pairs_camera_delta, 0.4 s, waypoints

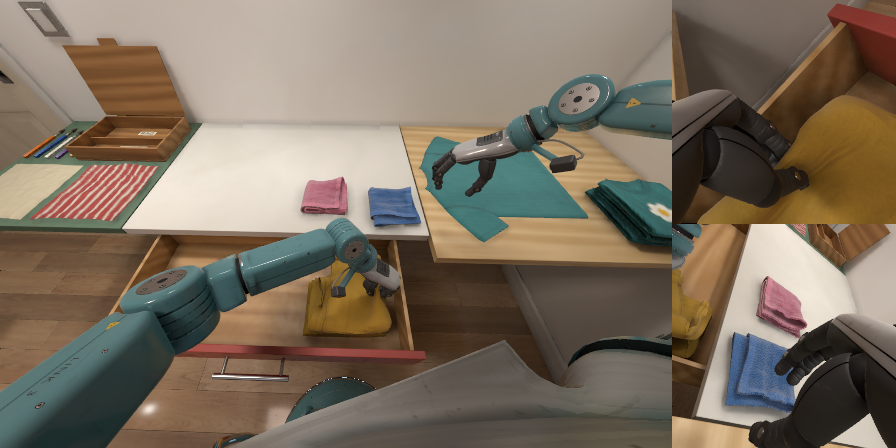R 271 -84 512, 0 61 79, -91 -33 26, 50, tips 15 14 124, 21 79 126, 4 79 125. L 101 174 574, -10 60 79, -99 -14 -2, 2, tips 18 -38 124, 21 -56 125, 4 -55 125. Base. Head -17 52. Camera 621, 0 -62 -79

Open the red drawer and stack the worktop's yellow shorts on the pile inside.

R: position x=+0 y=+0 z=+0 grip=+1 thumb thumb_x=+0 thumb_y=+0 thumb_z=+0 index index_x=+0 index_y=+0 index_z=+0 middle middle_x=+0 middle_y=+0 middle_z=+0 | L: position x=+0 y=-1 z=-1 rotation rx=-0.4 ry=+0.1 rz=-0.6 grip=+28 thumb thumb_x=-3 thumb_y=+17 thumb_z=+0 index index_x=+0 index_y=-16 index_z=+0 middle middle_x=+0 middle_y=-17 middle_z=+0 | head pan=+0.1 tilt=+0.0
